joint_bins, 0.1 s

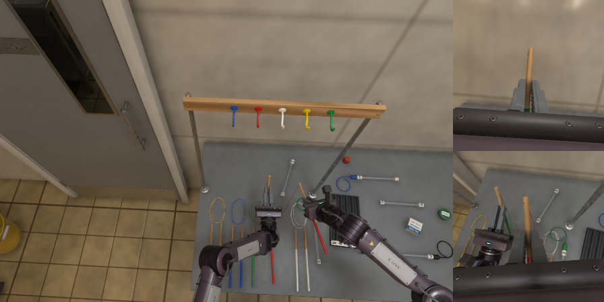R joints 121 59 -105 109 -62 -1 -50, 590 -208 355, 59 22 -78, 24 -97 -9, 9. L joints 93 -13 -143 69 -13 -81 -26, 684 -81 224, 98 -6 19, -6 -100 0, 9. Torso joints 714. Base. Camera 215 118 1533, 45 -2 -89, -3 -100 0

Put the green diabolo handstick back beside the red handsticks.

128 128 128 128 128 128 128 0 133 134 133 138 126 132 127 0 128 128 128 128
